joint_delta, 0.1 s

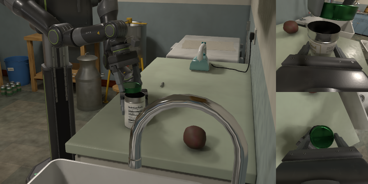R joints 64 -16 43 -2 -84 7, 703 66 164, 32 12 -94, 35 -94 0, 84. L joints 22 -4 67 -127 21 -58, 706 83 60, 88 -41 -24, -42 -91 0, 76. Torso joints 817. Camera 1731 -450 549, -83 44 -34, 47 88 0

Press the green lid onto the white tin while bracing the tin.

R516490443499545515486 L500500500497500503487
